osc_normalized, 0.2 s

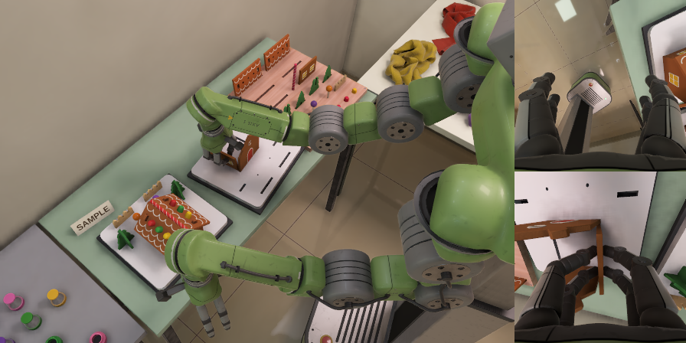R 621 -83 66, -3 -17 -99, 15 97 -17, 1, tips 18 -9 145, 18 8 146, -18 9 146, -18 -8 146. L 460 338 135, 0 0 -100, 74 -67 0, 126, tips 18 74 147, 18 -74 147, -18 -74 147, -18 74 147. Base. Camera 236 586 1100, 21 -52 -83, -92 -38 0

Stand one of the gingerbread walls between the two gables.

[-0.005, -0.026, -0.009, 0.099, -0.018, 0.000, 1.00, 0.000, 0.000, 0.000, 0.000, 0.000, 0.000, 0.000, 0.000, 0.000, 0.000, 0.000, 0.000, 0.000, 0.000, 0.000, 0.000, 0.000, 0.000, -1.00, 0.000, 0.000, 0.000, 0.000, 0.000, 0.000, 0.000, 0.000, 0.000, 0.000, 0.000, 0.000, 0.000, 0.000, 0.000]
